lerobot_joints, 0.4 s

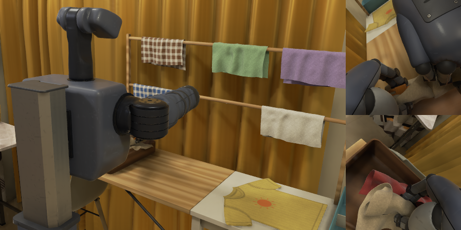R joints 90 -3 -110 74 94 -36 -9, 509 183 92, 11 -6 -99, 11 99 -5, 6, tips 16 40 123, 24 59 125, 7 62 126, -10 43 56, -22 42 51. L joints 75 29 -82 48 121 -81 -81, 603 171 93, -13 -4 -99, 11 99 -5, 11, tips 16 -37 123, 24 -62 125, 6 -64 125, -10 -43 56, -22 -42 51. Torso joints 702. Base. Camera -715 -689 680, 86 43 -28, 46 -89 4
{"right_j1.pos": 89.7, "right_j2.pos": -2.9, "right_j3.pos": -110.2, "right_j4.pos": 73.8, "right_j5.pos": 93.6, "right_j6.pos": -35.9, "right_j7.pos": -9.0, "right_grip.pos": 6, "right_thumb_x.pos": 15.8, "right_thumb_y.pos": 39.5, "right_thumb_z.pos": 123.3, "right_index_x.pos": 23.6, "right_index_y.pos": 58.9, "right_index_z.pos": 124.7, "right_middle_x.pos": 6.5, "right_middle_y.pos": 62.2, "right_middle_z.pos": 126.0, "right_ring_x.pos": -9.7, "right_ring_y.pos": 43.3, "right_ring_z.pos": 56.2, "right_little_x.pos": -21.8, "right_little_y.pos": 41.5, "right_little_z.pos": 51.3, "left_j1.pos": 74.9, "left_j2.pos": 28.5, "left_j3.pos": -82.1, "left_j4.pos": 48.4, "left_j5.pos": 120.9, "left_j6.pos": -80.6, "left_j7.pos": -81.0, "left_grip.pos": 12, "left_thumb_x.pos": 15.8, "left_thumb_y.pos": -36.6, "left_thumb_z.pos": 122.9, "left_index_x.pos": 23.7, "left_index_y.pos": -62.5, "left_index_z.pos": 124.9, "left_middle_x.pos": 6.4, "left_middle_y.pos": -63.6, "left_middle_z.pos": 124.6, "left_ring_x.pos": -10.2, "left_ring_y.pos": -43.1, "left_ring_z.pos": 55.9, "left_little_x.pos": -22.0, "left_little_y.pos": -41.7, "left_little_z.pos": 50.7, "t1.pos": 702.4, "forward.pos": 0.0, "left.pos": 0.0, "turn_left.pos": 0.0}

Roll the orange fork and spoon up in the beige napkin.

{"right_j1.pos": 89.7, "right_j2.pos": -0.3, "right_j3.pos": -105.8, "right_j4.pos": 77.1, "right_j5.pos": 91.5, "right_j6.pos": -39.9, "right_j7.pos": -9.2, "right_grip.pos": 0, "right_thumb_x.pos": 16.6, "right_thumb_y.pos": 47.9, "right_thumb_z.pos": 120.4, "right_index_x.pos": 22.9, "right_index_y.pos": 55.1, "right_index_z.pos": 123.6, "right_middle_x.pos": 6.1, "right_middle_y.pos": 54.4, "right_middle_z.pos": 122.8, "right_ring_x.pos": -9.8, "right_ring_y.pos": 43.5, "right_ring_z.pos": 55.9, "right_little_x.pos": -21.6, "right_little_y.pos": 41.8, "right_little_z.pos": 52.1, "left_j1.pos": 77.4, "left_j2.pos": 30.5, "left_j3.pos": -84.2, "left_j4.pos": 53.1, "left_j5.pos": 122.8, "left_j6.pos": -79.1, "left_j7.pos": -77.2, "left_grip.pos": 0, "left_thumb_x.pos": 15.8, "left_thumb_y.pos": -44.8, "left_thumb_z.pos": 120.1, "left_index_x.pos": 23.2, "left_index_y.pos": -58.7, "left_index_z.pos": 123.9, "left_middle_x.pos": 6.0, "left_middle_y.pos": -59.1, "left_middle_z.pos": 123.4, "left_ring_x.pos": -10.7, "left_ring_y.pos": -42.7, "left_ring_z.pos": 55.5, "left_little_x.pos": -21.5, "left_little_y.pos": -41.6, "left_little_z.pos": 50.9, "t1.pos": 697.6, "forward.pos": 0.0, "left.pos": 0.0, "turn_left.pos": 0.0}
